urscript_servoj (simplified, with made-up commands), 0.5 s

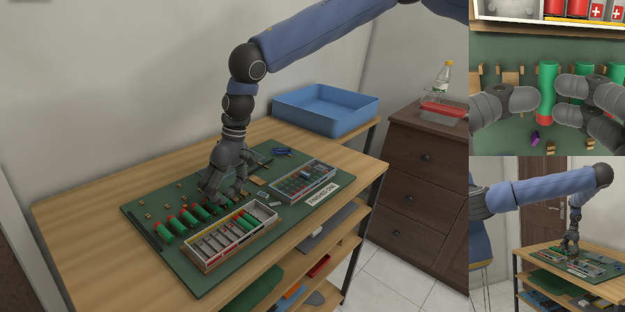R joints 106 33 -122 106 -53 10 75, 747 -107 29, 0 20 -98, 4 98 20, 11, tips 0 -17 158, 15 16 160, -15 16 160. Torso joints 639. Base. Camera 288 308 520, 61 -61 -50, -70 -71 1
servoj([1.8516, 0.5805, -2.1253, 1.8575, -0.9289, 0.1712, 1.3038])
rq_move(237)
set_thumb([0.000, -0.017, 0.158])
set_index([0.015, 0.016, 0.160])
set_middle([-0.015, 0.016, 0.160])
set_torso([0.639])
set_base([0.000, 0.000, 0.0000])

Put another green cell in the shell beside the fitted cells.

servoj([1.9205, 0.4979, -2.1281, 1.9016, -1.0323, 0.2055, 1.4095])
rq_move(255)
set_thumb([0.000, -0.013, 0.156])
set_index([0.015, 0.013, 0.159])
set_middle([-0.015, 0.012, 0.158])
set_torso([0.638])
set_base([0.000, 0.000, 0.0003])
